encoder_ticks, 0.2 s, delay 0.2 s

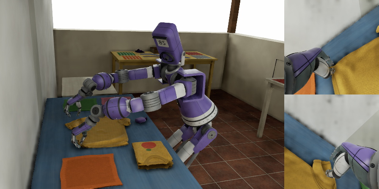R joints 111 14 -81 54 51 -61 46, 732 -66 883, 2 0 -100, 100 0 2, 36, tips 15 22 124, 21 72 125, 4 73 125, -13 73 121. L joints 117 34 -106 64 68 -42 46, 708 212 824, 1 0 -100, -100 0 -1, 0, tips 17 -45 121, 21 -59 126, 4 -54 124, -12 -51 122. Torso joints 369. Base. Camera 746 1500 1560, -27 -91 -32, -96 27 5
3308,2211,1131,2668,2634,1351,2574,36,15,22,124,21,72,125,4,73,125,-13,73,121,3379,2429,838,2782,2820,1569,2571,0,17,-45,121,21,-59,126,4,-54,124,-12,-51,122,369,0,0,2048

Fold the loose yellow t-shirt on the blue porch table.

3283,2118,1148,2446,2653,1455,2465,36,15,21,124,21,72,125,4,72,125,-13,73,121,3379,2429,838,2782,2820,1569,2571,0,18,-64,113,20,-40,118,5,-49,122,-12,-51,122,369,0,0,2048
